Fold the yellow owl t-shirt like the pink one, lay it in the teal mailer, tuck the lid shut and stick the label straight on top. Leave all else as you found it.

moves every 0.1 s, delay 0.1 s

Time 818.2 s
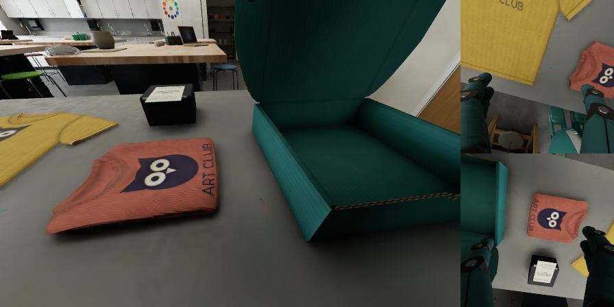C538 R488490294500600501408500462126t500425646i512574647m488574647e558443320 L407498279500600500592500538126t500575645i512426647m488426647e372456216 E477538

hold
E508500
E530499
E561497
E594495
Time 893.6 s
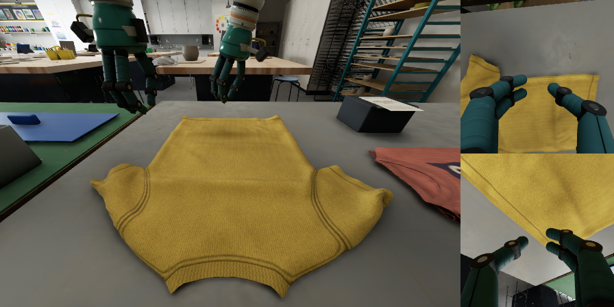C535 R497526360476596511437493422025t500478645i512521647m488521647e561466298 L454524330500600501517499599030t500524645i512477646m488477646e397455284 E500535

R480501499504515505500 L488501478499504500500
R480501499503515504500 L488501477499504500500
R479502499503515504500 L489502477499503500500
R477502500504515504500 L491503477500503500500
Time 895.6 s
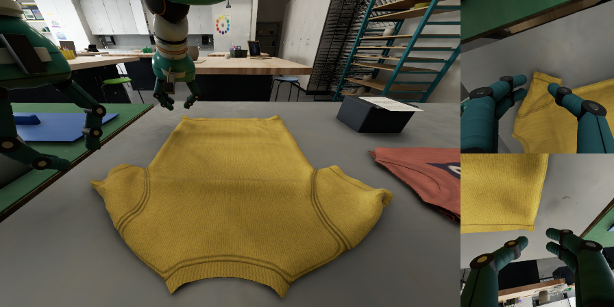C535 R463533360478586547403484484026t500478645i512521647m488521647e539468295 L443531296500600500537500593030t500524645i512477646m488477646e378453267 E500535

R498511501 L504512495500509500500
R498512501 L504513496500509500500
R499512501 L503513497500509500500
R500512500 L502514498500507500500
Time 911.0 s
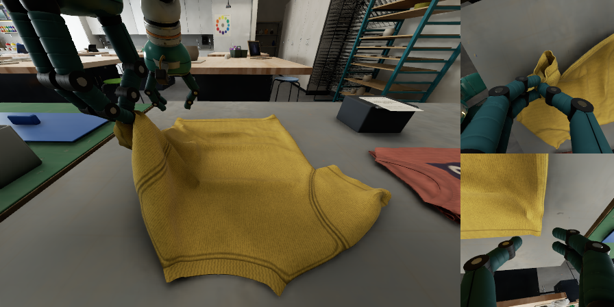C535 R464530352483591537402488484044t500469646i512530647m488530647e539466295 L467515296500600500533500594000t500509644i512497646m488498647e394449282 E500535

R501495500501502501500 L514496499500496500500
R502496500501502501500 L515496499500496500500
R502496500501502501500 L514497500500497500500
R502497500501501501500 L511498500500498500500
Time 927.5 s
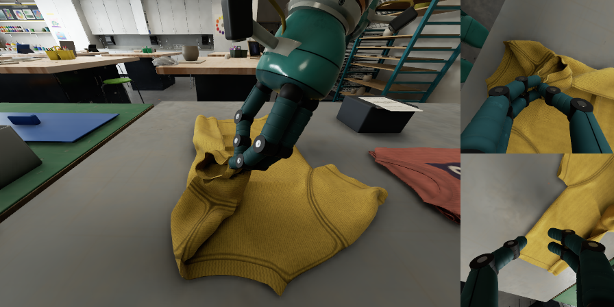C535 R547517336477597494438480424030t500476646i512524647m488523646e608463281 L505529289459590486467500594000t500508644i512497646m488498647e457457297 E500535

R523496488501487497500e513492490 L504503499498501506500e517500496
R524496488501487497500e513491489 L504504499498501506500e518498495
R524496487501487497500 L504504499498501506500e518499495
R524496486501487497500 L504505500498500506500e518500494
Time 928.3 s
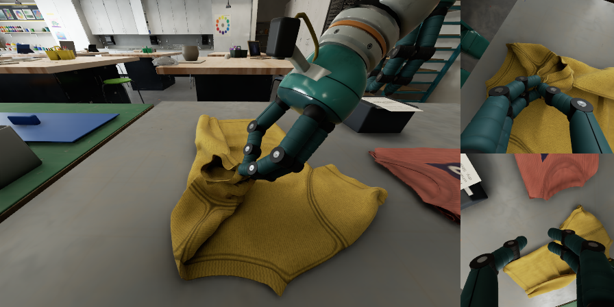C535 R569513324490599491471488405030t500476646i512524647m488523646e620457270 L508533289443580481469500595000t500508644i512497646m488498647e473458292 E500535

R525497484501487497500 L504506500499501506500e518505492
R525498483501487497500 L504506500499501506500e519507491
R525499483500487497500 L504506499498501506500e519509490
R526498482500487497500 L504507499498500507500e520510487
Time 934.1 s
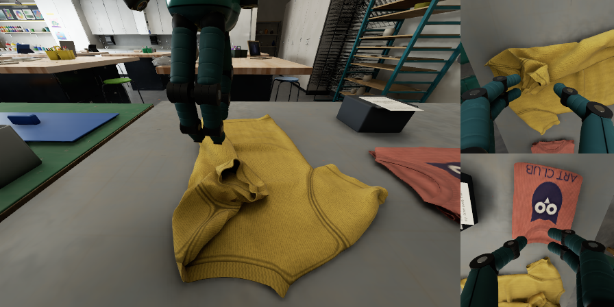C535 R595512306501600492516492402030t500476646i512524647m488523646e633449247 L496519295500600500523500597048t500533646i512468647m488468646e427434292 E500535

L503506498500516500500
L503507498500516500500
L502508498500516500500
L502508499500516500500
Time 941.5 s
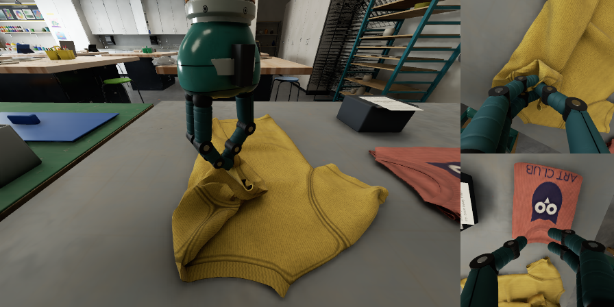C535 R595511306501600492516492402030t500476646i512524647m488523646e633449247 L498531296500600500584500554000t500504645i512494648m488498645e430444296 E500535

L496487506500502500500
L493488505500503500500
L491489505500504500500
L490490504500504500500
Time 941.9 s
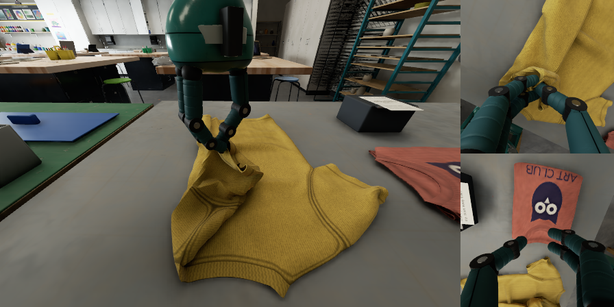C535 R595511306501600492516492402030t500476646i512524647m488523646e633449247 L496526298500600500586500551000t500504645i512494648m488498645e427442295 E500535

L489490503500503500500
L488491503500503501500
L487493503500503501500
L486494502500503500500
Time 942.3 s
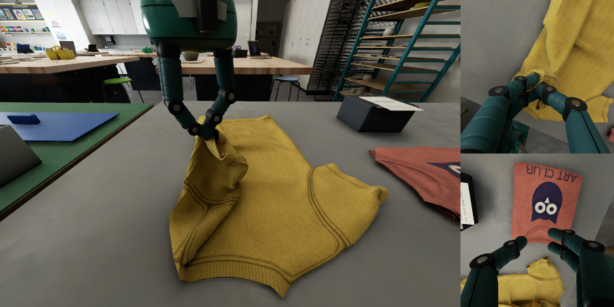C535 R595511306501600492516492402030t500476646i512524647m488523646e633449247 L491522299500600500589500546000t500504645i512495648m488498645e422439293 E500535

L486495502500504500500
L486496502500504500500
L486498502499504500500
L485499503499504500500
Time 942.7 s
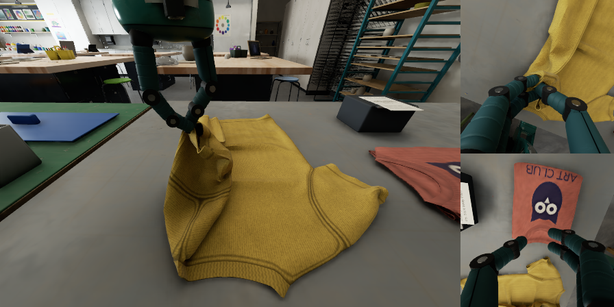C535 R595511306501600492516492402030t500476646i512524647m488523646e633449247 L485520300500600500591500541000t500504645i512495648m488498645e416438291 E500535

L485500503500505500500e488498494
L485501502500505500500e489498494
L485501502500505500500
L485502502500505500500
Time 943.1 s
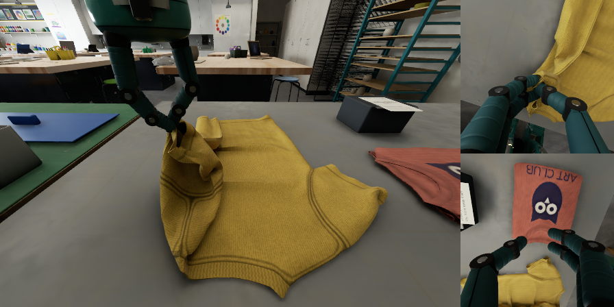C535 R595512306501600492516492402030t500476646i512524647m488523646e633449247 L478521301500600500594500535000t500504645i512495648m488498645e410438288 E500535

L486502502500505500500
L485504501500505501500
L486504501500504501500
L489503501500503500500
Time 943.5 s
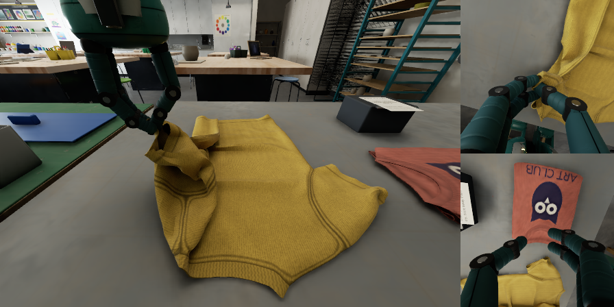C535 R595512306501600492516492402030t500476646i512524647m488523646e633449247 L472522302500600500596500528000t500504645i512495648m488498645e404439286 E500535

L492503500500503500500
hold
hold
hold
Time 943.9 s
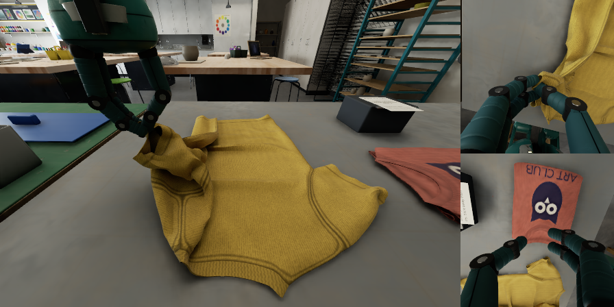C535 R595512306501600492516492402030t500476646i512524647m488523646e633449247 L469523302500600500597500525000t500504645i512495648m488498645e401440284 E500535

L500500500
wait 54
L497501500500501501500
L494502500500503502500
L490503501500505503500
L488504501499507504500
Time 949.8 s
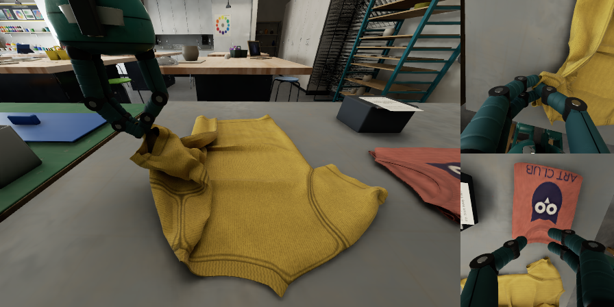C535 R595512306501600492516492402030t500476646i512524647m488523646e633449247 L467523302498600500598502522000t500504645i512495648m488499645e401440284 E500535

L487504500499507504500
L487504500500507505500
L487504501500507505500
L488505500499507505500
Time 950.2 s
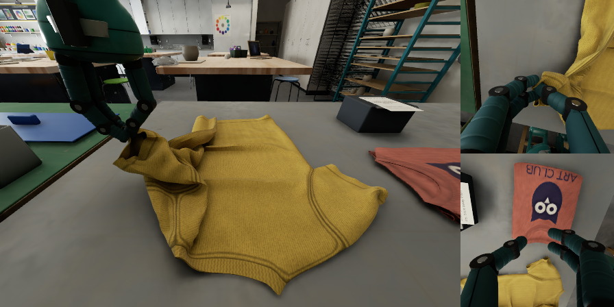C535 R595512306501600492516492402030t500476646i512524647m488523646e633449247 L461525302491600500599509511000t500504645i512495648m488499645e400441283 E500535

L487506500499508505500
L487506500500508506500e503498501
L488506500500508506500
L490506499500508506500
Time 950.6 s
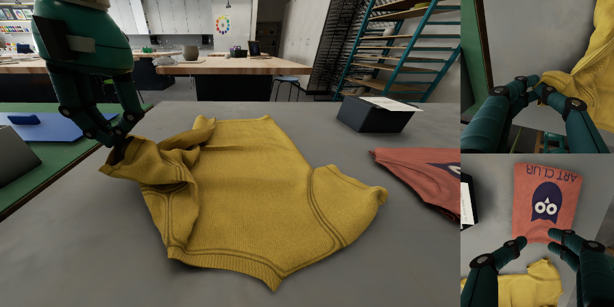C535 R595512306501600492516492402030t500476646i512524647m488523646e633449247 L456528302483599500599517500000t500504645i512495648m488499645e400441284 E500535

L490507499501508506500
L490507499501508506500
L490507499501508507500
L491507499501508507500
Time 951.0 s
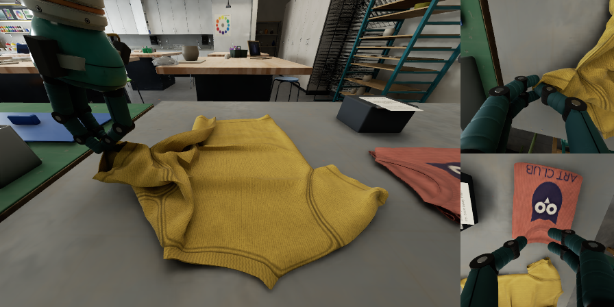C535 R595512306501600492516492402030t500476646i512524647m488523646e633449247 L451531302474597504596526488000t500504645i512495648m488499645e401441284 E500535

L491507499501508506500
L491507499501508506500
L493506499501506505500
L496505499501504504500
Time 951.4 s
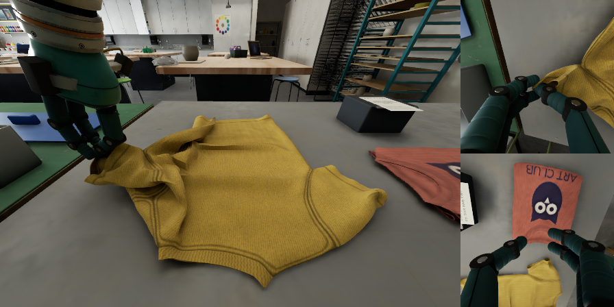C535 R595512306501600492516492402030t500476646i512524647m488523646e633449247 L447534301466594509591535477000t500504645i512495648m488499645e403442286 E500535

hold
L499501500
hold
hold
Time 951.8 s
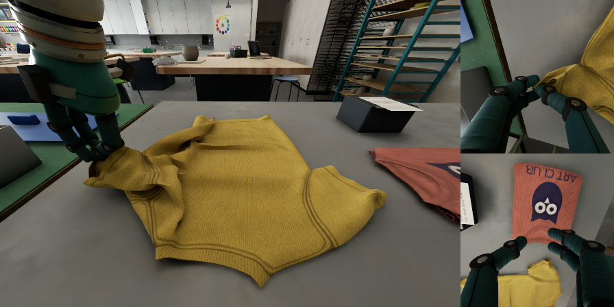C535 R595512306501600492516492402030t500476646i512524647m488523646e633449247 L446535301464593510589538475000t500504645i512495648m488499645e404443286 E500535

hold
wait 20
R495501498 L500500500500501500500
R489501496 L499501500
R482501495501501500500 L498502500500501501500
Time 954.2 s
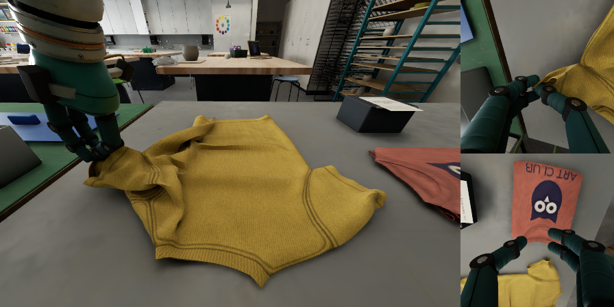C535 R594512305501600492516492402030t500476646i512524647m488523646e633449247 L446535301464593510589538475000t500504645i512495648m488499645e403443286 E500535

R477502493502502500500 L498502500500502501500
R474503492502502501500 L498502501500502501500
R475503492501502501500 L498502501500502501500
R475504492501502500500 L498502500
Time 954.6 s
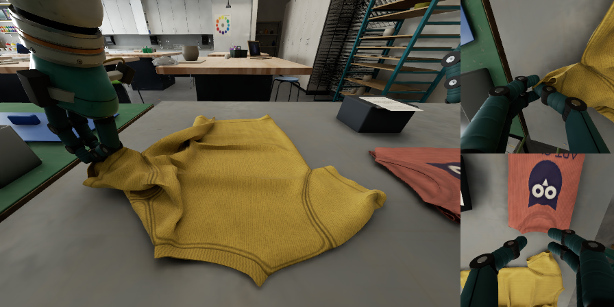C535 R584513302501600494513494401030t500476646i512524647m488523646e633450249 L445536302463592511588539473000t500504645i512495648m488499645e403443286 E500535

R475504492502502500500 L498502500501501501500
R475504492 L498502500501502501500
R475504492501501501500 L499502500500502501500
R476505492502502501500 L499503501500502501500
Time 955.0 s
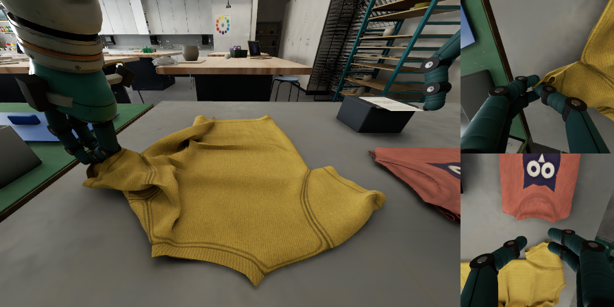C535 R573515299501600496511496401030t500476646i512524647m488523646e631452253 L444536302462592513587540471000t500504645i512495648m488499645e404444287 E500535

R475505492 L499503501
R475505492501501500500e492503515 L499502500500502501500
R475505492501502500500 L499502500
R476505492501502501500 L499502500501501501500
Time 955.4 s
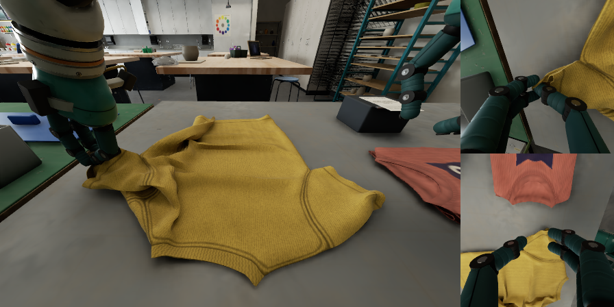C535 R562517295501600499509499400030t500476646i512524647m488523646e628454259 L444537302461591514585541468000t500504645i512495648m488499645e404445287 E500535

R476506491501502501500 L499502500501501501500
R476507491501502500500 L499502500500501500500
R476507492 L499502501500501500500
R476507492500502500500 L499502501500501500500
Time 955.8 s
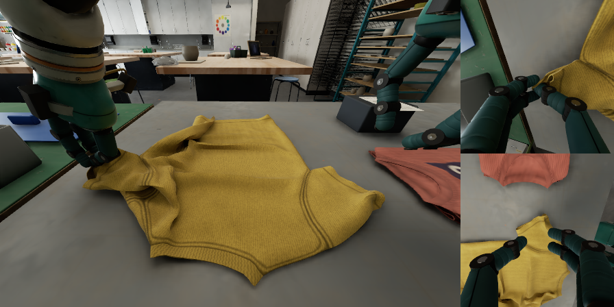C535 R550520291500600501506501400030t500476646i512524647m488523646e622458268 L443538302461591515585542468000t500503645i512495648m488499645e404445287 E500535

R476508492 L499502501500501500500
R477508492500502500500 L499502500500501500500
R477508492500502500500 L499502500
R476509491500502500500 L499502500500501500500
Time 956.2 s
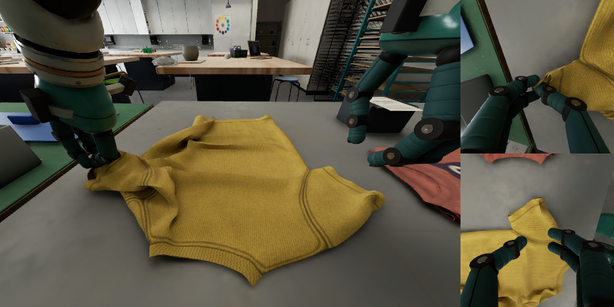C535 R541523288500600500503500400030t500476646i512524647m488523646e616462275 L443539302461591516584542466000t500503645i512495648m488499645e404446287 E500535

R477510491 L499502501
R477510492500502501500 L500502500500501500500
R478509493 L500502500
R482508494500502500500e482505512 L500502500
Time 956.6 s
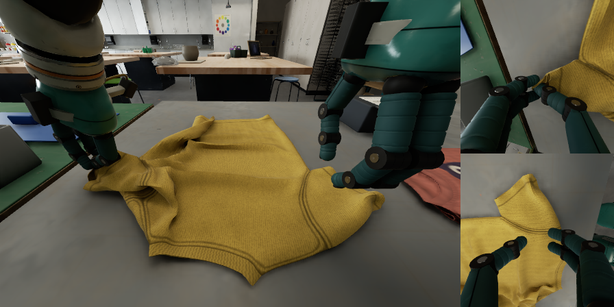C535 R531527285500600500500500400030t500476646i512524647m488523646e607467282 L443540302461591516584542465000t500503645i512495648m488499645e404446287 E500535

R487505495
R493502497
L500500500
hold
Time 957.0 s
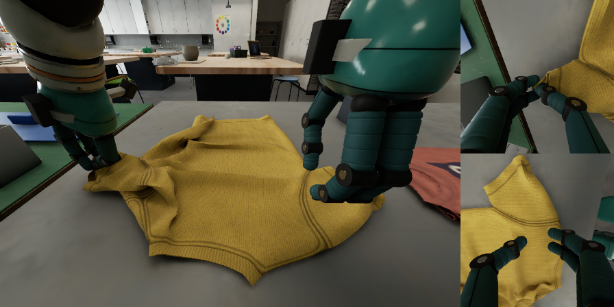C535 R526529283500600501499501400030t500476646i512524647m488523646e601469286 L443540303461591516584542465000t500503645i512495648m488499645e404446287 E500535

hold
hold
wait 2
R497510499 L498498500t500474483i500523487m500516491
R494518498 L496496500t500488491i500511493m500505496
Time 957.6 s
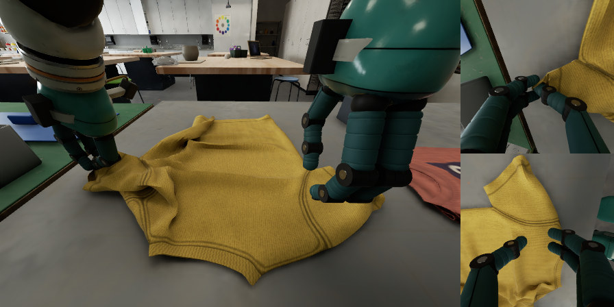C535 R526529283500600501499501400030t500476646i512524647m488523646e601469286 L442540303461591516584542465000t500503645i512495648m488499645e404446287 E500535

R495514497 Lt500509499i500491498m500487501
Lt500517500i500481499m500481501
Lt500524501i500479500m500475503
Lt500519501
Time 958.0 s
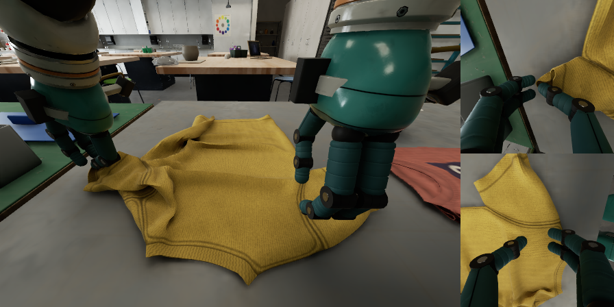C535 R524534282500600500499500400030t500476646i512524647m488523646e599472286 L442539303461591516584542465011t500514645i512485646m488487645e403446287 E500535

Lt500509501i500493501m500491501
Lt500502500i500499500m500498500
Lt500499500
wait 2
R500502500 L499497500500500499500e499494498
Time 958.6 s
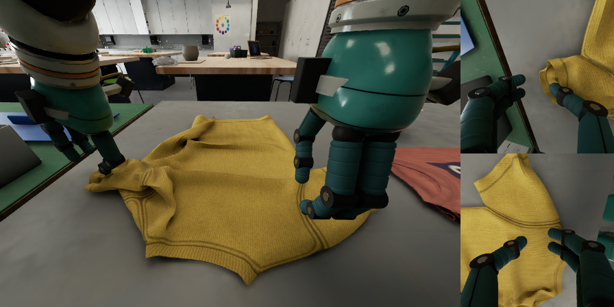C535 R525534282500600500499500400030t500476646i512524647m488523646e599472286 L442539303461591516584542465035t500526645i512475647m488475647e403446287 E500535

R500504500 L499493500499499498500
R499506500 L498489499498497497500
R499507500 L497487498498496495500
R499507499 L497486498499494494500
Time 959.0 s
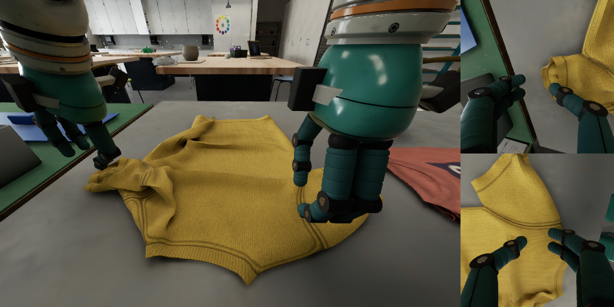C535 R524536282500600500499500400030t500476646i512524647m488523646e599474286 L441535302465593513587537468035t500526645i512475647m488475647e399442283 E500535

R499507499 L498487498499492494500
R499506500 L498490497499489495500
R500504500 L498491496499487495500
R500503500 L497492496500486494500
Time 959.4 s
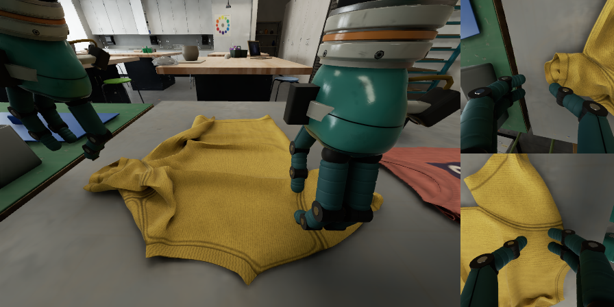C535 R524539282500600500499500400030t500476646i512524647m488523646e599475286 L440531301470595508593531479035t500526645i512475647m488475647e395440280 E500535

R500503500 L497493495500486494500
R499503499 L498493494500486495500
R500503499 L498493494500486495500
R500503500 L498494493500486494500
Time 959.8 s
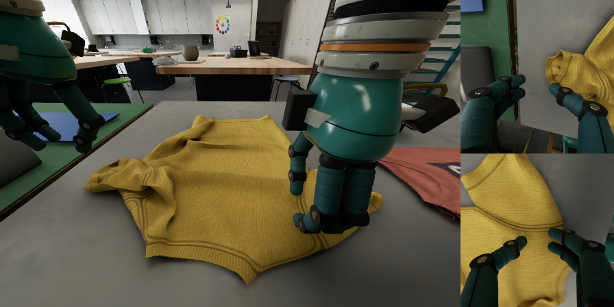C535 R524540282500600500499500400030t500476646i512524647m488523646e599476286 L439527298479598502598521502035t500526645i512475647m488475647e388439274 E500535

R500503500 L499495493500486494500
R500503500 L499496494500486495500e492496490
R500503500 L499497494500486495500
R500502500 L500498495500486494500
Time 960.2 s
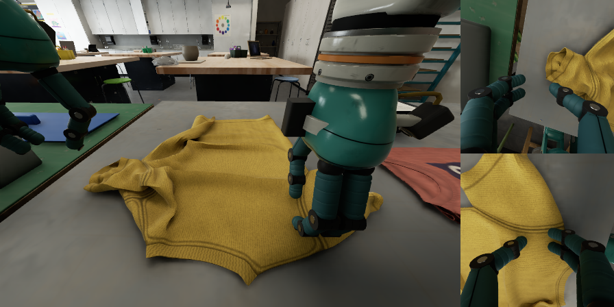C535 R524542282500600500499500400030t500476646i512524647m488523646e599477286 L439526295486599499597514520035t500526645i512475647m488475647e385438270 E500535

R500503500 L500500495500486495500
R500503500 L500500496501486496500
R500503500 L500500495501486497500
R500503500 L500500496501486498500
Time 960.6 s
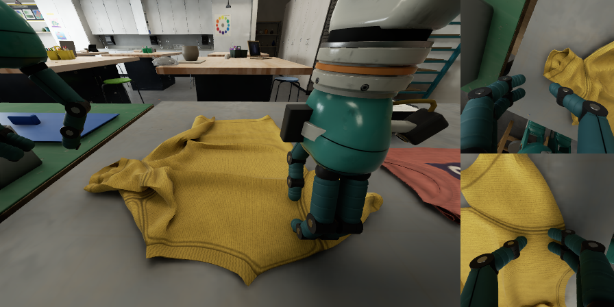C535 R524543282500600500499500400030t500476646i512524647m488523646e599478286 L439526293493600498591507541035t500526645i512475647m488475647e381438266 E500535

R500503500 L501500496501485498500
R500503500 L501500496501485498500
R500503500 L501500496502486498500
R500503500 L501500497502486498500
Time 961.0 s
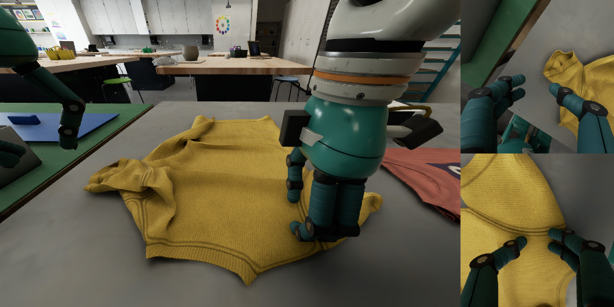C535 R524544282500600500499500400030t500476646i512524647m488523646e599479286 L439526291497600498580504560035t500526645i512475647m488475647e379439264 E500535

R500502500 L501500497501486498500
R500503500 L501500497501488498500e499498498
L501500498501492499500
Rt500499500 L500499500500496500500
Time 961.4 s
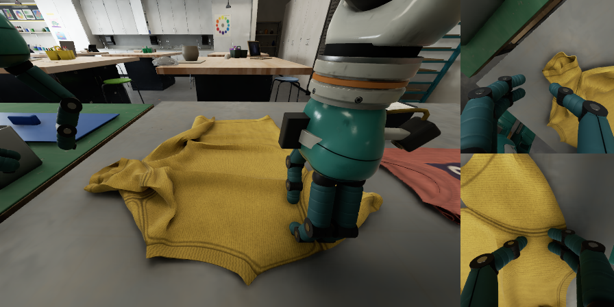C535 R524545282500600501499501400030t500476646i512523646m488523646e599479286 L440526290500600500566500575035t500526645i512475647m488475647e378438262 E500535

Rm500499501 L500500500
R500503500
Rt500499500i500499501
Lt500496500i500504500m500504500
L503500500500499500500t500488500i500512500m500512500
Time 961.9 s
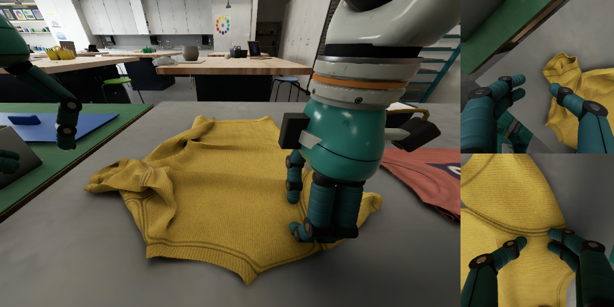C535 R524545282500600501499501400030t500476645i512523646m488522647e599479286 L440526290500600500565501576035t500526645i512475647m488475647e378438262 E500535

L508500499i500512500m500512500
Rm500501501 L513500498500499500500t500497499i500502499m500503499
Ri500501500m500501500 L516500497500498500500t500489496i500509497m500510497
R500503500500500500500 L517501496t500498499i500502499m500502499
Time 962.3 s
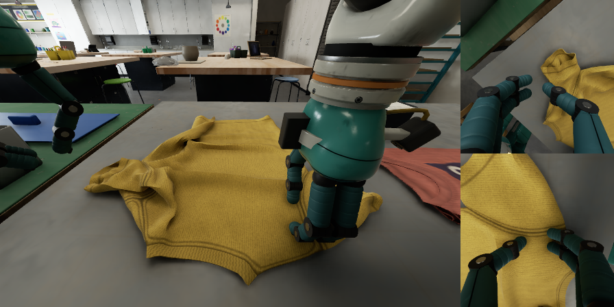C535 R524545282500600500499500400030t500476645i512522647m488522647e599479286 L444526289500600500564501577015t500517645i512484646m488484646e381439266 E500535

Rm500501500 L517502496500498499500t500489496i500510497m500510497
L517502496500498499500t500484493i500514495m500514495
R500503500m500502501 L517502497500498500500t500481490i500516493m500516493e513498514
L518503497500498500500t500506503i500496502m500496502e515497515
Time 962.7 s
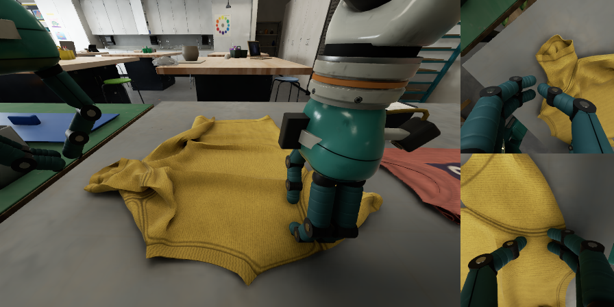C535 R524545282500600500499500400030t500476645i512523646m488522646e599479286 L451526288500600500562500578000t500506641i512493643m488493643e384439270 E500535

L517503497500497500500t500511506i500492504m500492504
Ri500501501 L517503497500497500500
Rt500500501 L517504497501497500500
L516506497500497500500
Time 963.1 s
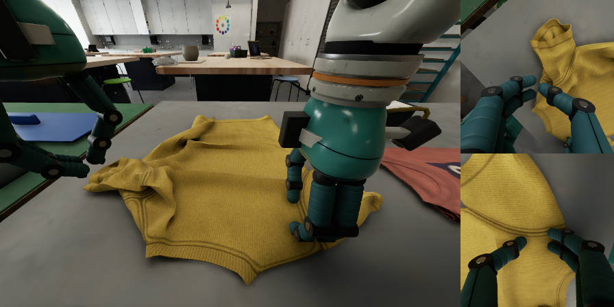C535 R524544282500600500499500400030t500476645i512523646m488523647e599479286 L459527286500600500558500581006t500512645i512489646m488489646e393439278 E500535

L516508497500497500500
L515510498500497500500
Rt500500499 L513511498500497500500
L512513498500497499500
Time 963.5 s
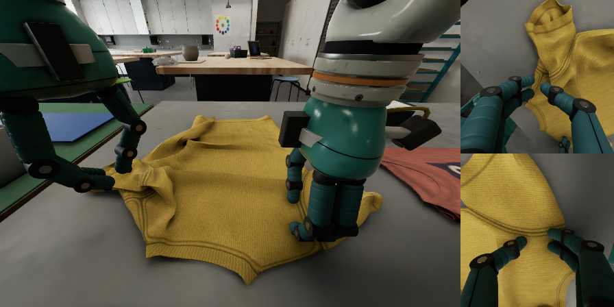C535 R524544282500600500499500400030t500476646i512523647m488523647e599479286 L465531285500600500555500583008t500513645i512488646m488488646e398441283 E500535

Ri500501500m500502500 L510514499500497499500
L506516499500498500500
L503517500
Rt500500501 L502517500500499500500e506509505
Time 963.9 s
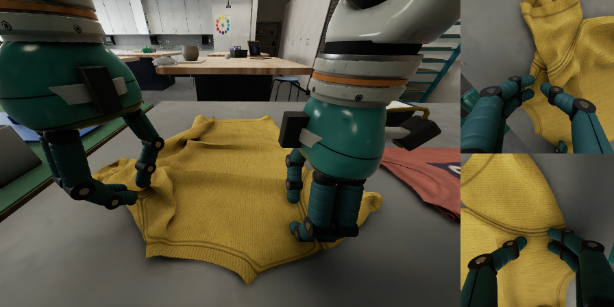C535 R524544282500600500499500400030t500476645i512523646m488523646e599479286 L469537284500600500552500586008t500513645i512488646m488488646e403445287 E500535

L501517500e504508504
Rt500501500i500499500m500499500 L501514500
Rt500505498i500496499m500496499 L500510500
Rt500504499 L500505500
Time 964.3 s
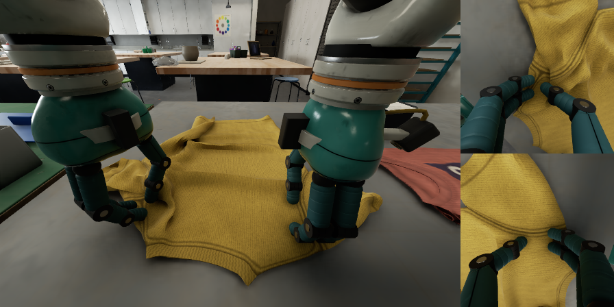C535 R524545282500600500499500400029t500476645i512523646m488523646e598479285 L470544284500600500551500586008t500513645i512488646m488488646e405450289 E500535

Rt500502500i500498500m500498500
hold
Rt500499501
hold
L498501499
L497501499
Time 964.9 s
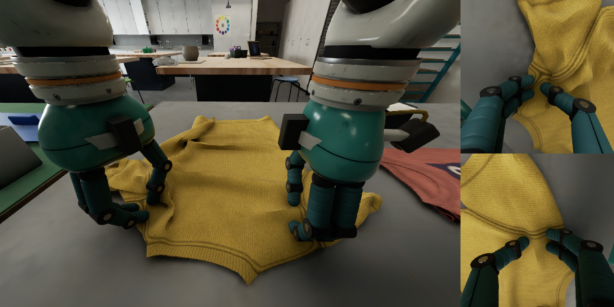C535 R524545282500600500499500400023t500480645i512520646m488520646e598479286 L470545284500600500551500586007t500513645i512488646m488488646e405451289 E500535

Rt500498501 L495501498i500499501m500499501
L493501496
L492501496
L492501497
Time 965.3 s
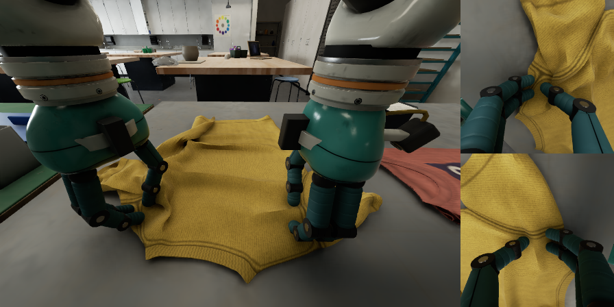C535 R524545282500600500499500400023t500480645i512520646m488520646e598479286 L468545283500600500551500586008t500513645i512488647m488489647e403451288 E500535

Rm500501501 L493502496m500498500
L492502496
L492501496
L492501496
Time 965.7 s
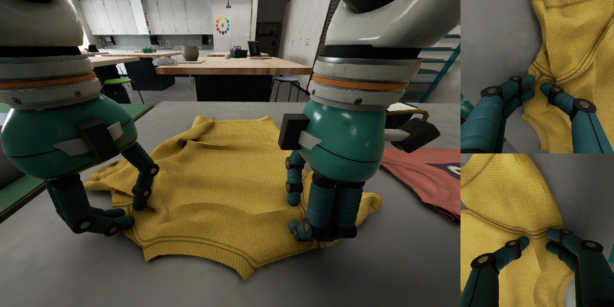C535 R524545282500600500499500400023t500479645i512520646m488520646e598479285 L466545282500600500551500586008t500513645i512489647m488489646e400451286 E500535

L492501496m500498501
L491501497
L492501497
L492501496
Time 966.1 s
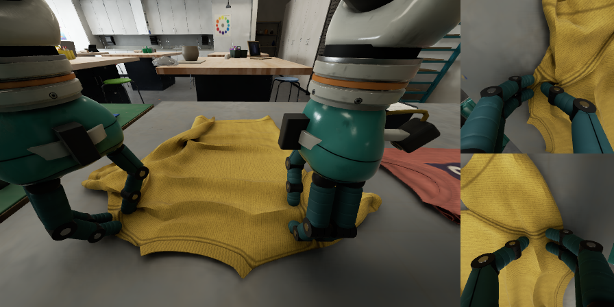C535 R524545282500600500499500400023t500479645i512520646m488520646e599479285 L462545280500600500551500586009t500513645i512488647m488487647e397450284 E500535

L492501496i500500499
L492501496m500501500
L493501497
L492501497
